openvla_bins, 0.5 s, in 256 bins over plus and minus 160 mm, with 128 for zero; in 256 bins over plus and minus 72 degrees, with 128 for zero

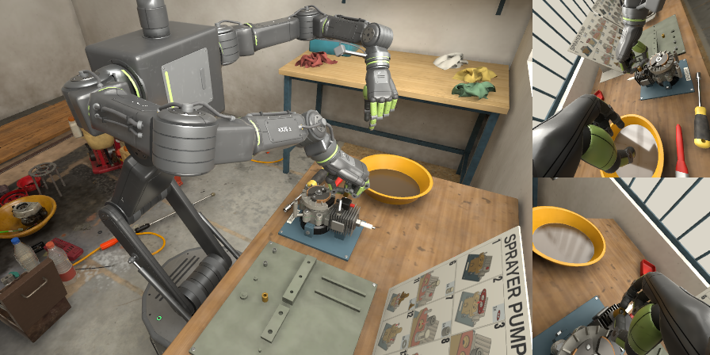R 197 44 830, 4 78 63, 100 2 -9, 2, tips 17 34 106, 19 57 108, 7 45 63, -10 43 55, -22 42 51. L 288 -157 946, 2 80 60, -1 -60 80, 19, tips 15 -23 124, 15 -71 126, 6 -43 74, -10 -40 66, -21 -39 60. Base. Camera 1476, -2 -80 -60

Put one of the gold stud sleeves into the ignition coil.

128 133 132 128 128 128 0 128 128 128 128 128 128 128 128 128 128 128 128 128 128 128 128 128 128 128 128 128 51 128 128 128 128 128 128 128 128 128 128 128 128 128 128 128 128 128 128
